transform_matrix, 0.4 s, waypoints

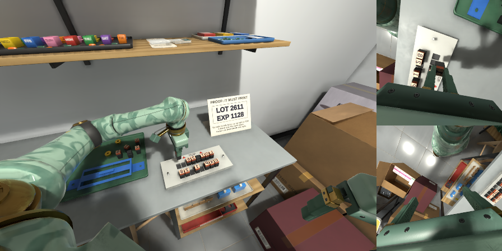R 328 -199 1057, -1 0 -100, 0 100 0, 110. L 444 224 914, 0 1 -100, 64 77 0, 17. Base. Head 26 40. Camera 158 37 1343, 69 33 -64, 43 -90 0
right matrix: -1.000 -0.001 -0.006 0.328 -0.001 1.000 -0.003 -0.199 0.006 -0.003 -1.000 1.057; gripper: 0.110
left matrix: -0.771 0.637 -0.004 0.444 0.637 0.771 0.008 0.224 0.008 0.004 -1.000 0.914; gripper: 0.017
base: 0.000 0.000 0.000
head: 0.449 0.700

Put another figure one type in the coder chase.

right matrix: -1.000 -0.001 -0.006 0.328 -0.001 1.000 -0.002 -0.199 0.006 -0.002 -1.000 1.057
left matrix: -0.715 0.699 -0.002 0.449 0.699 0.715 0.004 0.202 0.004 0.001 -1.000 0.904; gripper: 0.000
head: 0.448 0.700
